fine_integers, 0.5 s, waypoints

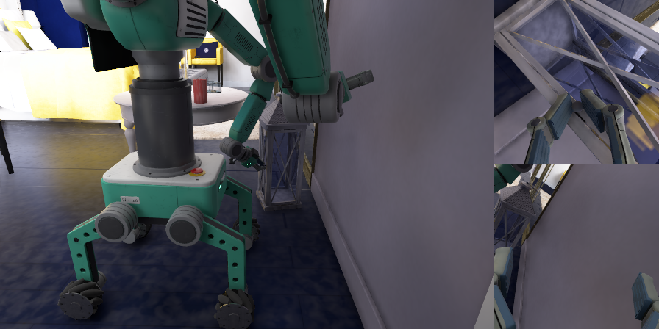R 429 -179 651, 32 95 -7, 87 -26 42, 116. L 270 464 220, 56 59 -58, -23 79 57, 11. Base. Camera 301 -839 741, -7 93 -37, 100 8 1
42907,-17869,65104,-13166,-14688,-16879,11600,26986,46436,21953,-268,23357,8552,1126,0,0,0

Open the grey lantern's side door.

42924,-17848,65106,-13172,-14726,-16864,11600,23065,46406,22056,2709,23852,7597,643,10,-8,-7
